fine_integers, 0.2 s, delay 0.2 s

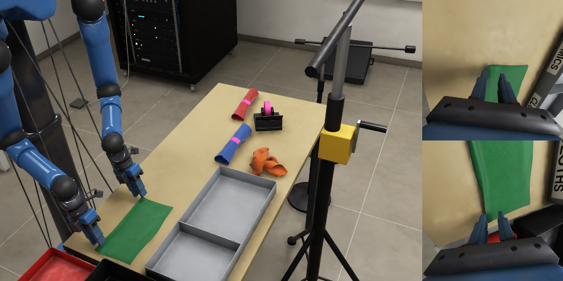R 351 -268 41, 35 -1 -94, 94 0 35, 25. L 351 -24 46, 34 0 -94, 94 -1 34, 26. Base. Camera 1189 -912 1165, -40 69 -60, 89 46 -6
35134,-26808,4138,20273,20191,3633,2545,35125,-2354,4560,20415,20285,3512,2646,0,0,0

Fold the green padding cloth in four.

35367,-26316,6182,20055,21081,2953,2845,36135,-485,7057,20844,20720,2710,2646,-2,2,-1
